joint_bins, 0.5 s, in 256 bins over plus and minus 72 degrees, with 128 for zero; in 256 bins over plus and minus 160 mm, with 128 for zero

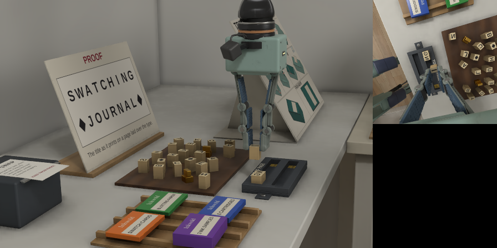R joints -18 20 6 123 -3 37 109, 389 158 81, 0 0 -100, 99 14 0, 17. Torso joints 317. Camera -37 1144 377, 49 -84 -24, -87 -49 -3

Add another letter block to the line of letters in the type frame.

125 128 128 132 128 125 132 21 128
